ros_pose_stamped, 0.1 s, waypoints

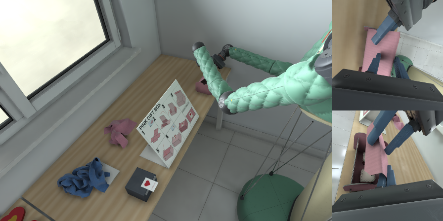R 772 -341 853, 30 84 -45, 76 8 65, 1. L 739 -298 890, -26 -29 -92, -95 -11 30, 38. Base. Camera 156 858 1802, 48 -53 -70, -80 -59 -10
right_pose: {position: {x: 0.7719, y: -0.3406, z: 0.8534}, orientation: {x: -0.444, y: -0.728, z: -0.511, w: 0.107}}
right_gripper: {position: 0.0012}
left_pose: {position: {x: 0.7393, y: -0.2981, z: 0.8900}, orientation: {x: 0.744, y: -0.639, z: -0.002, w: 0.197}}
left_gripper: {position: 0.0376}
base: {forward: 0.0000, left: 0.0000, turn_left: 0.000}

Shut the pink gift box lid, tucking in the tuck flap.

right_pose: {position: {x: 0.7720, y: -0.3403, z: 0.8540}, orientation: {x: -0.448, y: -0.729, z: -0.506, w: 0.109}}
right_gripper: {position: 0.0142}
left_pose: {position: {x: 0.7404, y: -0.2977, z: 0.8880}, orientation: {x: 0.744, y: -0.639, z: 0.000, w: 0.195}}
left_gripper: {position: 0.0373}
